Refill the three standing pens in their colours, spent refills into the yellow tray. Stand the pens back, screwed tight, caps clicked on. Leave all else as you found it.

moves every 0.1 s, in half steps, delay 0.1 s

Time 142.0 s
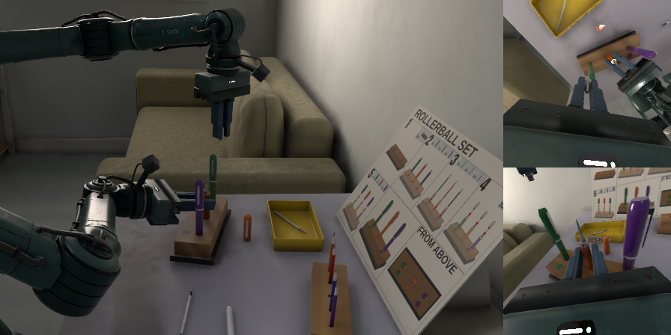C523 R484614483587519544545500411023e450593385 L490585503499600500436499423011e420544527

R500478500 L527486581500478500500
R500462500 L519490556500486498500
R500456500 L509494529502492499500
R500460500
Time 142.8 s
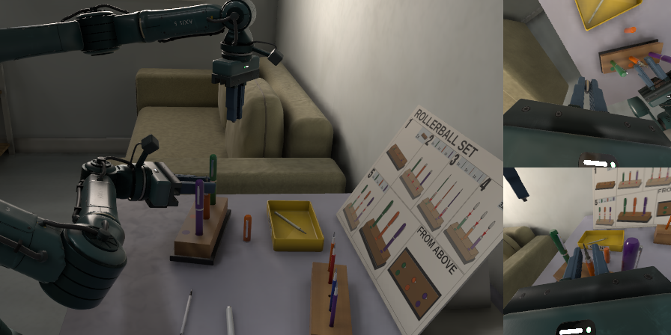C523 R484605483587519545545500411020e452590384 L494583516500600501446500416011e421542526

hold
R500500500500500500500
hold
hold
hold
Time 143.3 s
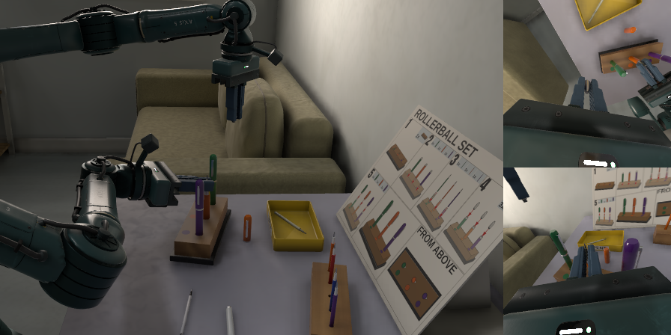C523 R484604483588519544545500411006e452590385 L494583516500600501446500416011e421542526

R500472500
R502440500
R501410502
R500398500
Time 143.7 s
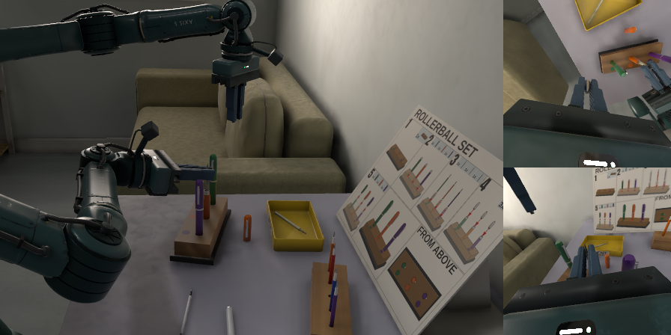C523 R484594483588519544545500411006e454586385 L494583516500600501446500416011e421542526

R500390500
R502396500
R501416502
R500442502
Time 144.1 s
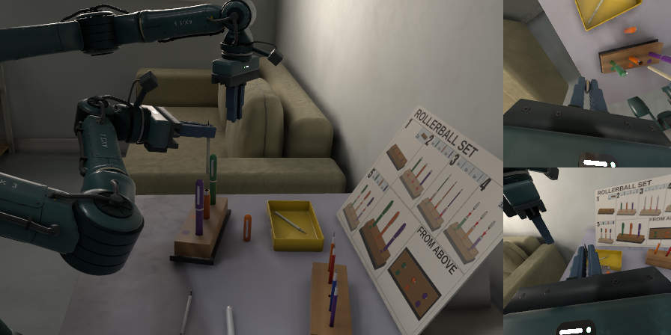C523 R484572483587519545546500411006e458577388 L494583516500600501446500416011e421542526

R500470500500502500500
hold
hold
hold
B500501503
